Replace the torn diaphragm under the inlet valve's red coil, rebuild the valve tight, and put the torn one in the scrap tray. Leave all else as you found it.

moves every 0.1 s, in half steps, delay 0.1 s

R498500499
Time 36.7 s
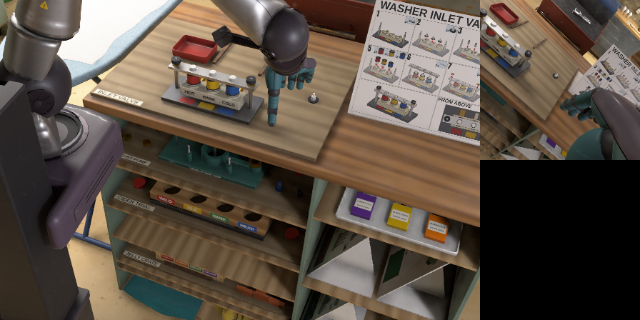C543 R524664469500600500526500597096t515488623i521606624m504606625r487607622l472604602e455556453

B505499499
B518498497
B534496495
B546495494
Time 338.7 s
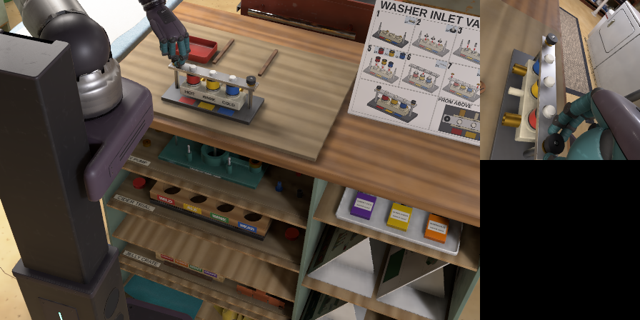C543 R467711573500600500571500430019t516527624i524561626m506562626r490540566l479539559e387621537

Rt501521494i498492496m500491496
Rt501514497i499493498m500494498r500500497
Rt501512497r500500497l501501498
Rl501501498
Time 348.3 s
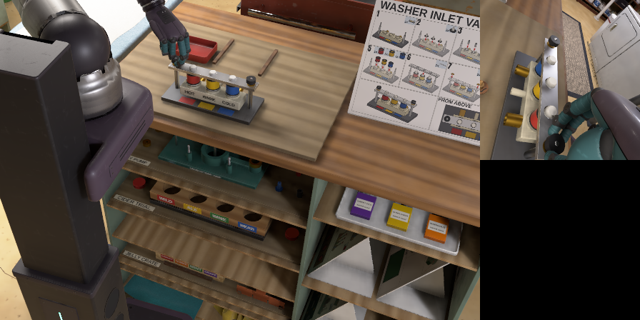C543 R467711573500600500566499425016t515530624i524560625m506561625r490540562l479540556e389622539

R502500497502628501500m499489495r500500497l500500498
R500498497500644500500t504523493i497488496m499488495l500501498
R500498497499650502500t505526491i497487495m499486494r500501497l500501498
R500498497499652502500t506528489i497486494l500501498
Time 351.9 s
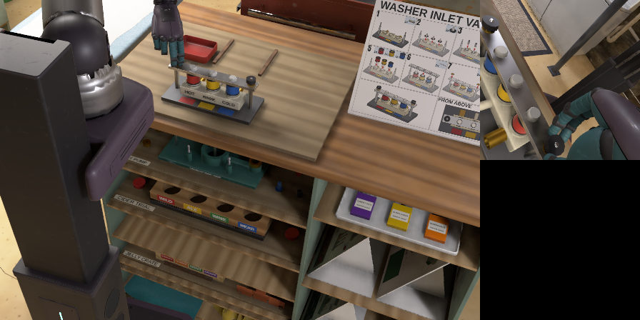C543 R467712573500600500518500402021t515526624i524561625m506562625r490543556l478542551e420603545

R503498500500374500500t500499500i500506500m500506500r500499505l500499504
R503498500500356500500t500502500m500501500r501497505
R503496500500350500500t500503500i500499500m500499500r500497504l501498505e437442444
R501496498500346500500r500498503l501498503
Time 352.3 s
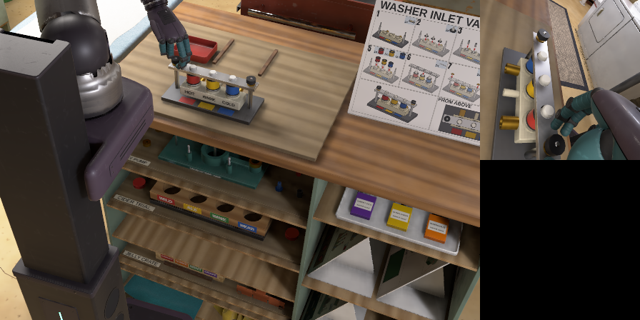C543 R467712573500600500568500427033t515523624i524570625m506570625r490541561l478541555e410597540

R500498500500346500500r500500502l501499503
R498498499498344499500r500500502
R497500498498346499500l500500502
R495500496500346500500r500501501l500500501
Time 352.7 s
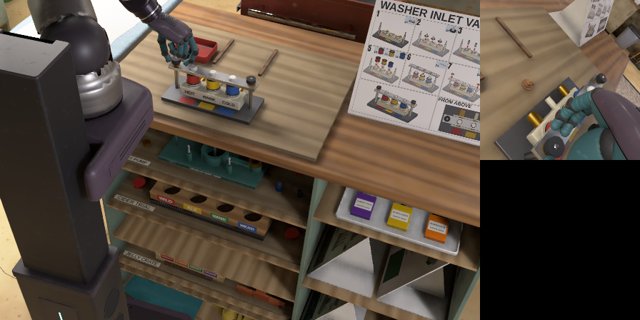C543 R468712574500600500599500511031t515524624i524569625m506570625r490540565l479539559e402589531

R494500495500346500500t499501500r500501501e460544508
R495498494500346500500e479564529
R495498494502346501500t499502501e511572550
R498498493500346503500t500501500e550566564
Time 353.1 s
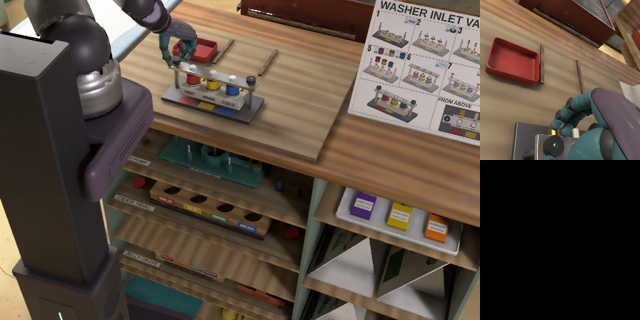C543 R468712574501600499567500574031t515524624i524569625m506570625r490540566l478539560e398593532

R498498493500346503500
R500498493500346503500e599556565
R500498493500346503500t500499500
R502498491500346503500
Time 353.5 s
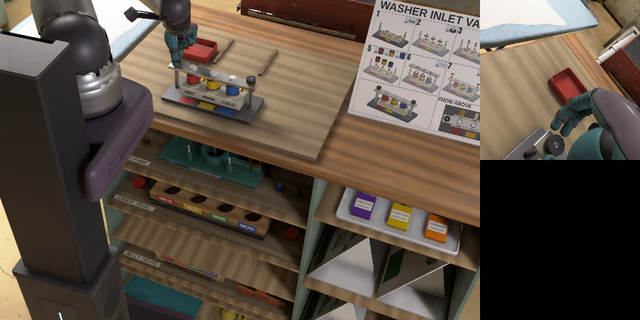C543 R467712574501600499491501600030t515525624i524569625m506570625r490540566l478539560e407603541

R502498491500346503500e579558541
R503498492499346504500e564562535
R503498492498346503500e549564528
R505498494498348503500e533560522
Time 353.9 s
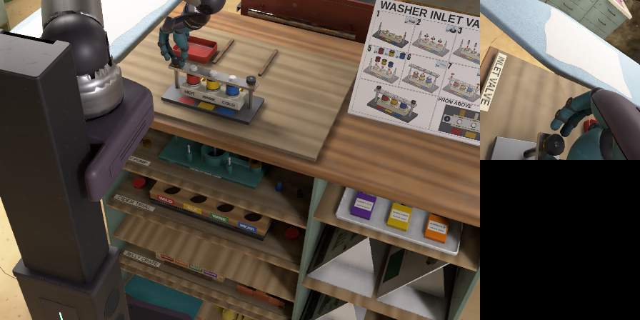C543 R466712574501600500420501560030t515524624i524569625m506570625r490540566l478539560e419611548

R505498494499348502500
R505498494499348502500e510534510
R504498495499348502500e494526505
R502498497499348502500
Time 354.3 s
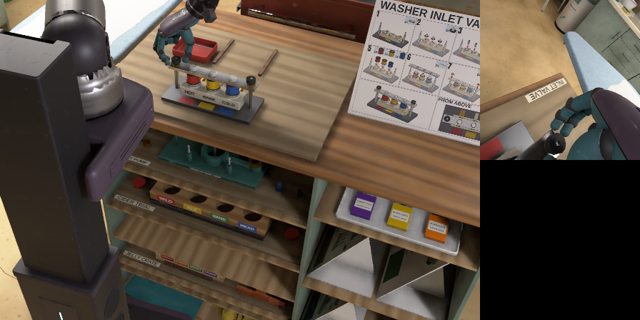C543 R467712573501600501404501472030t515524624i524569625m506570625r490540566l478539560e422620551

R501498498497348500500
R501498498497348500500
R501498498498346499500
R501498498498346499500e385526468
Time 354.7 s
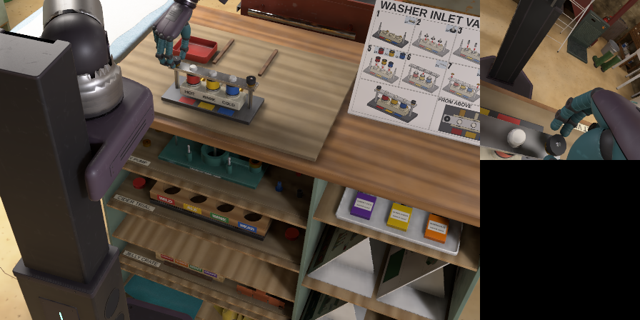C543 R467712573500600501455501411030t515524624i524569625m506570625r490540566l478539560e412623550

R501498498498346499500t500504500i500496500m500496500
R501498498498348499500
R501496498498362499500t500504500i500495500m500496500
R501496498498386499500t500504500i500495500m500496500
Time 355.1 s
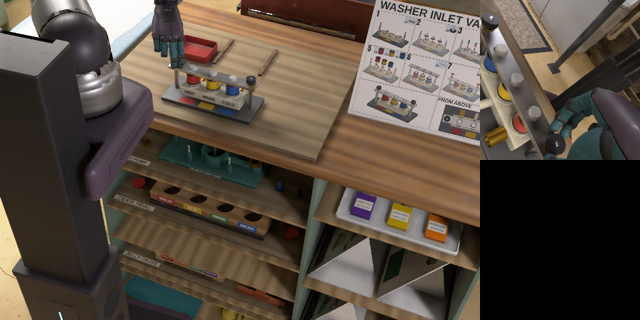C543 R467712573499600501536501407024t515527624i524566625m506566625r490540566l478539560e393624542

R502496497500420497500t500499500i500495500m500496500
R502498497500454497500i500495500m500495500
R502498497500478497500i499500500m500495500
Rm500495500
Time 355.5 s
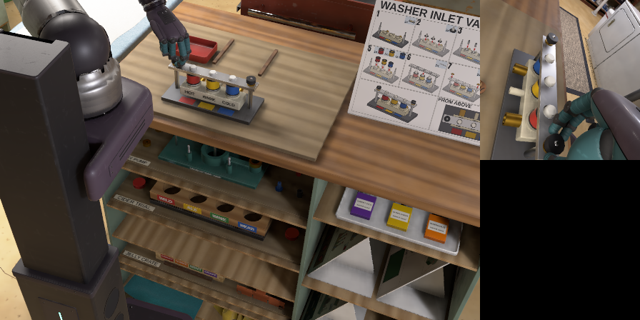C543 R467712573499600500570500429021t515526625i524562626m506562625r490540566l478539560e387622537

Rt500506499i499496499m500498499
Rt501515497i499491498m500495497r500500497l501500498
Rt502522493i499487496m499491495
R501500498500512500500r500500497l501500497
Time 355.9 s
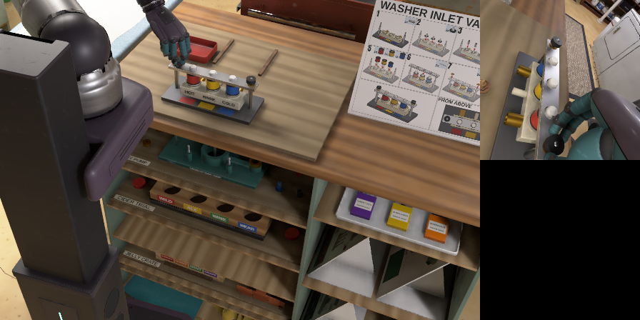C543 R467712573500600499573499431017t515528624i524561626m506560625r490540565l479539559e386622537

R501500498500534500500t502521494i498487496m499490496r500500497l501500497
R502500497502566501500t502520494r500500497
R502500497502598501500r500500497l500500498
R501500498502620501500t503522493m500490496r500500497l500500498
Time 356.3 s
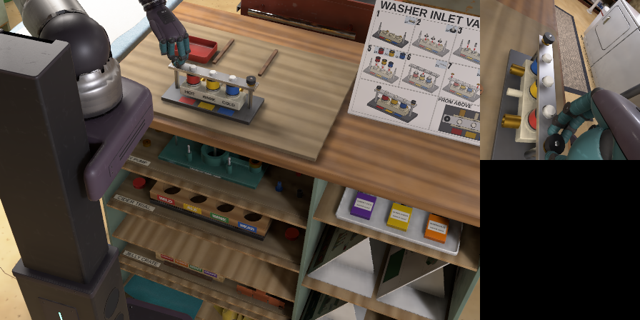C543 R467712573500600500557500418015t514529624i525560626m505559625r490540561l479539555e391624541

R501500498500634500500t504525491i497486495m500488495l500500498
R501500498499640502500t505527490i497485494m500487494r500501497l500501498
R501500498499642502500t505528489i496484493m500486493l500501498
R501500498500644503500
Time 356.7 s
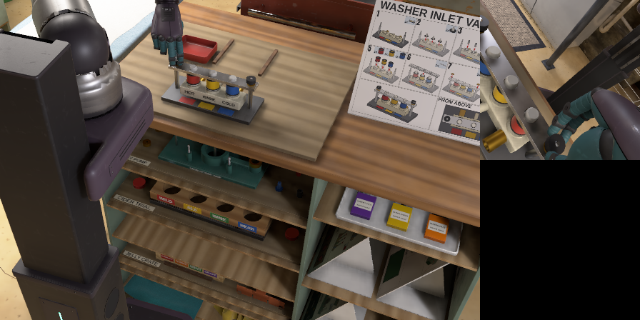C543 R467712573501600500489500401015t514530624i525559626m506559625r490541558l479540553e408625549

R501500498502644501500r499501499l500501499
R504498498502644501500e573476512
R504498498502644501500
R504500498502644501500r500502499l500501499
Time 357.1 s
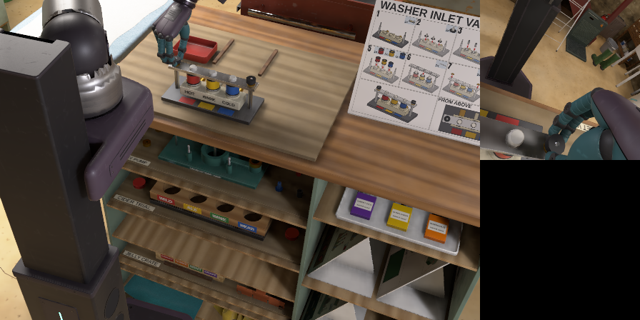C543 R466712573501600500423501436015t514529624i523560625m507559625r490542557l478541551e420622551

R504500498502646501500
R504498498502646501500e512456491
R505498496502646501500
R505500496502646501500t507529489
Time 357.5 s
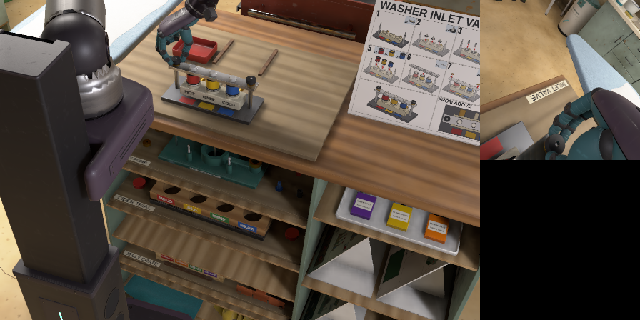C543 R466712574500600500400500509015t514530624i523560625m507559625r490543556l478542551e423615550

R505500496502646501500
R505498496500646500500e449448472
R504498495500644500500
R505500494500644500500
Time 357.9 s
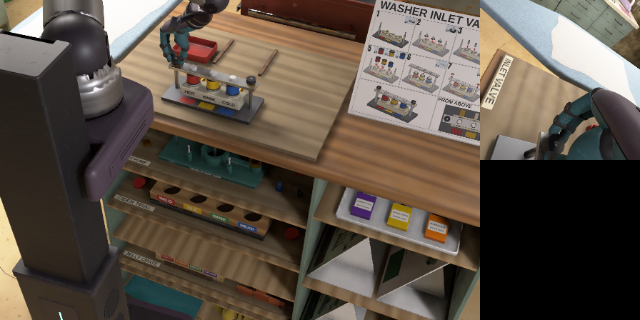C543 R467712574500600500436500577016t516529624i523561626m507559625r490543556l478542551e417606546

R503500492501644498500m498488494e409454451
R503500492501644498500e401458445
R502498494501644498500e402458438
R502498494500646500500
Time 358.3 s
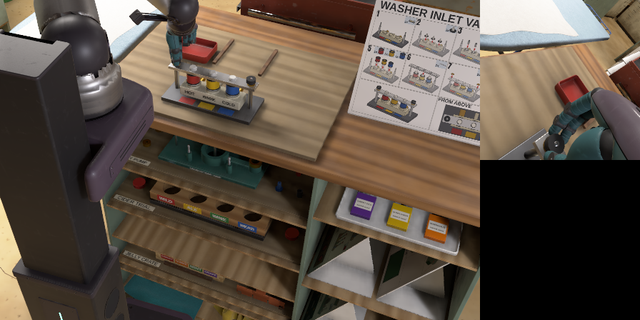C543 R467712574500600500498500600015t516529624i523560625m506558624r490543556l478542551e407601541

R502498494500646500500
R502498494500646500500
R502498494500644497500
R500498493500644497500e522472491
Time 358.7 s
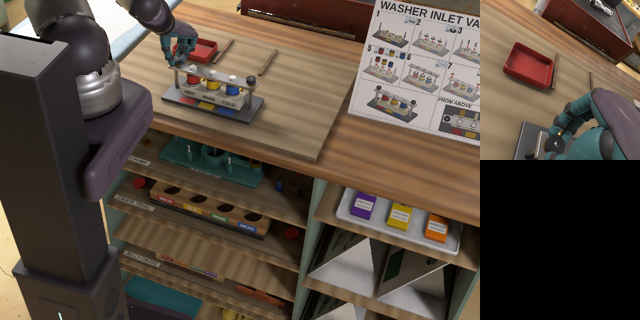C543 R467712574499600500576500566015t513529624i523560625m505558624r490543556l478542551e399591531

R499498494498644499500t508530488m500490495
R499498494498638499500
R499498494497622500500
R498498493497594500500
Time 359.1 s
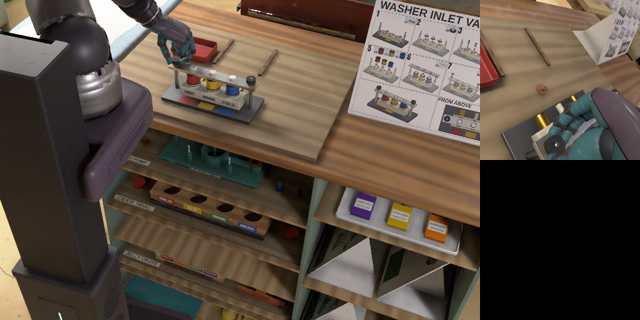C543 R467712574500600501600500496015t510529624i523558625m506559625r490543556l478542551e404590533

Rt512530488m500488495
R499498494499528502500
hold
Rt513529488m499486494
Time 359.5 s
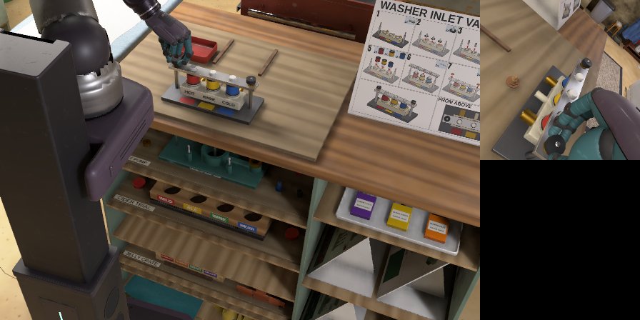C543 R467712574500600500594500465015t510530624i523559625m506560625r490543556l478542551e406592535

R501498496500498500500
R501498498500498500500t514529488i497484494
hold
hold
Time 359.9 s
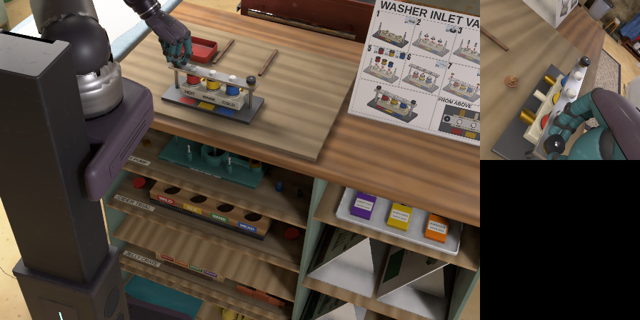C543 R467712574500600500594500465015t512530624i523560625m506560625r490543556l478542551e406592535

hold
Rt509521493i498488496m499491496
Rt503506499i500496499m500497499
Rt500499500i500501500m500501500
Rt500497500i500503500m500503500
Rt501495500i500507500m500506500
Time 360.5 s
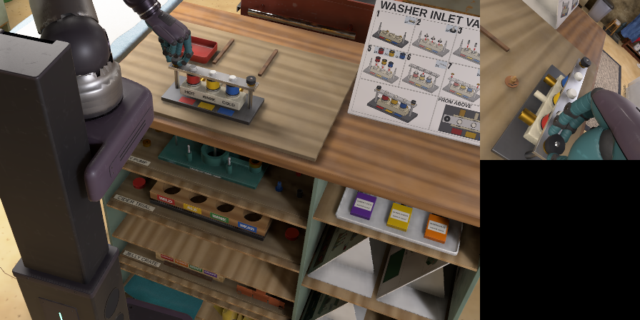C543 R467712574500600500594500465018t511528624i523561626m506561626r490543556l478542551e406592535

Rt503495500i500508500m500508500r500500503l500499501
R501500496t503498501i500505500m500506500r500498506l501498505
Rt502501501m500502500r500496505l500498504
R501492496t501499500i500503500m500503500r500498505l501499506
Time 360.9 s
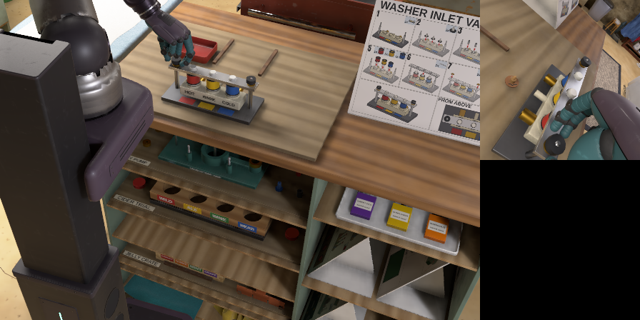C543 R467712574500600500594500465030t514523624i523568626m506569626r490542560l478540553e406592535

R502464497r500501503
R505438496r500501503l501500504
R520436490500496500500r500500502l500500502
R541448481500492500500
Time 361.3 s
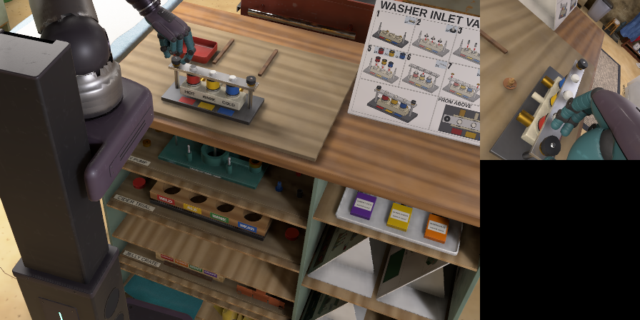C543 R467706574500600500594500465034t514523624i523571626m506571626r490541564l479539559e406587532

R572472466500488500500r500499501
R598490458500486500500
R615502448500484500500
R623506444500482500500
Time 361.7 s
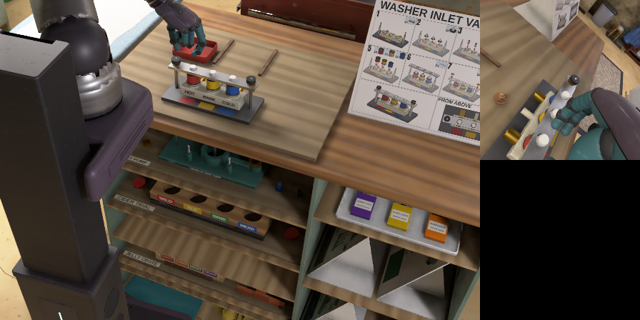C543 R478702569500600500596500471034t514523624i523571626m506571626r490540566l478539559e412584532

R627506442500482500500
R627506442500482500500
R626506444500484500500
R618506448500484500500
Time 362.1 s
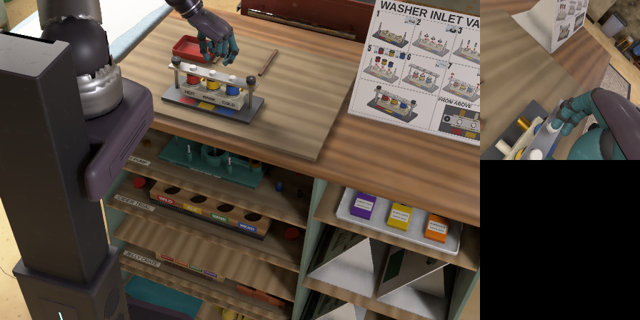C543 R496703562500600500598500479034t514523624i523571626m506571626r490540566l478539559e421583534

R599506453501488498500
R576504464501490498500
R545502476
hold
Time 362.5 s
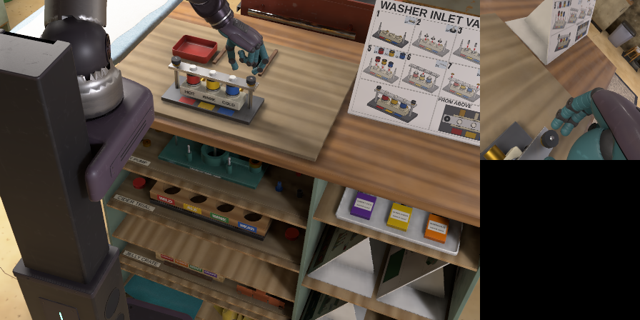C543 R513704554500600500599500487034t514523624i523571626m506571626r490540566l478539559e434584536

R509500494
hold
hold
hold
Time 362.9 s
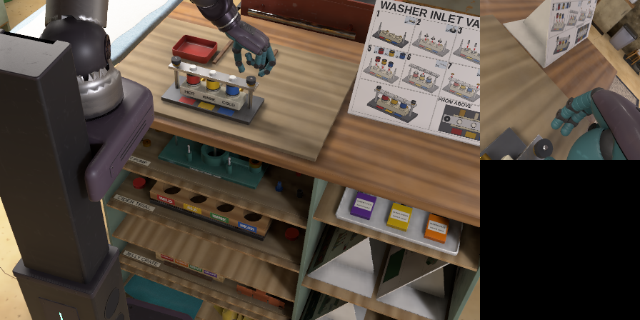C543 R515704554500600500599500488034t514523624i523571626m506571626r490540566l478539559e434584536

R500510497
R500522497
R500532497
R498534499t501505500i500493499m500495499
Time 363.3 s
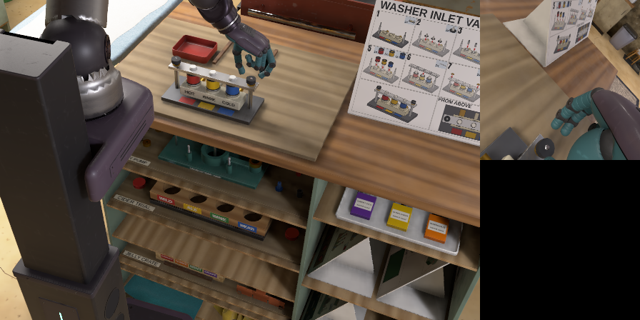C543 R515706554500600500599500488034t514523624i523571626m506571626r490540566l478539559e434585537

R500530497
R500524497m500495500
Rt500504500i500496500m500496500
Rt500499500i500496500m500496500
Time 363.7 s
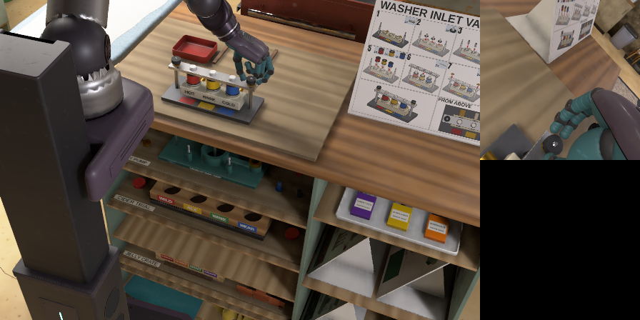C543 R515711554500600500599500488023t515527624i523564625m506566625r490540566l478539559e434590540

Rm500495500
Ri500496500m500496500
Ri500501500m500496500
Rt500507499i500498499m500498499
Rt501516496i499494498m500494497r500500498l501500498
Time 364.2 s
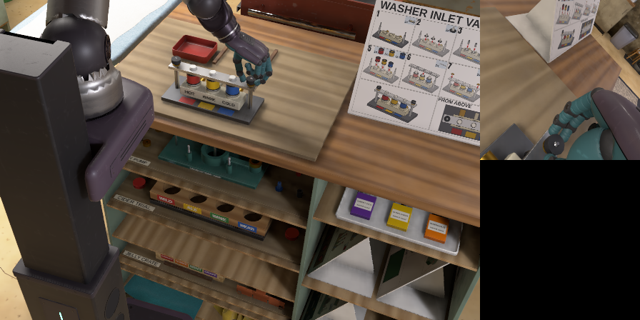C543 R515711554500600500599500488021t515526624i524562625m506561625r490540566l478539559e434591540

Rt502522494i499491497m500492496r500500497
Rt502519494m500491496l501500497
Rt501519494i498490497m500490496r500500497
Ri498490497r500500497l500500498
Rl500500498
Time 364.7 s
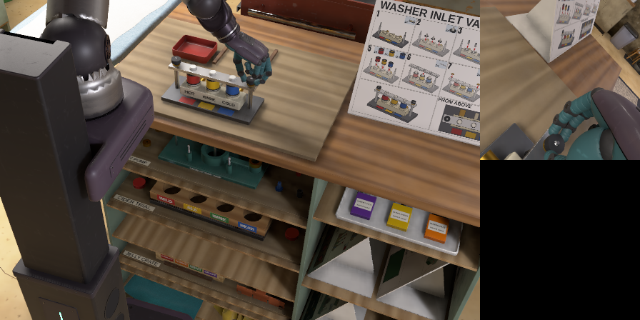C543 R515712554500600500599500488016t516529624i523561625m507561625r490540562l479539556e434591540

Rt501519494r500500497l500500498
hold
Rr500501497l500501498
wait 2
Rr500501499l500501498
